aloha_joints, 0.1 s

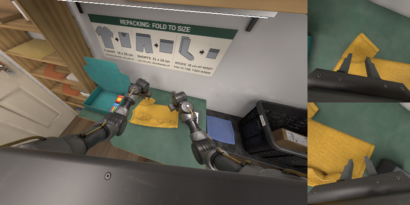R joints 23 -3 -19 79 -9 -90 -2, 573 -114 57, 21 -1 -98, 50 -86 11, 34. L joints 36 -4 -13 59 -17 -82 25, 657 129 70, 22 -2 -97, -10 -99 0, 40. Torso joints 882. Base. Head 6 54. Camera 122 7 768, 58 6 -81, 10 -99 0
[0.628, -0.074, -0.229, 1.029, -0.304, -1.425, 0.439, 0.36, 0.398, -0.060, -0.336, 1.375, -0.160, -1.574, -0.037, 0.31, 0.882, 0.000, 0.000, 0.000, 0.101, 0.951]

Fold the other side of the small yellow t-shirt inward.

[0.637, -0.069, -0.242, 1.008, -0.294, -1.383, 0.439, 0.36, 0.419, -0.067, -0.302, 1.340, -0.226, -1.564, -0.127, 0.31, 0.882, 0.000, 0.000, 0.000, 0.102, 0.950]
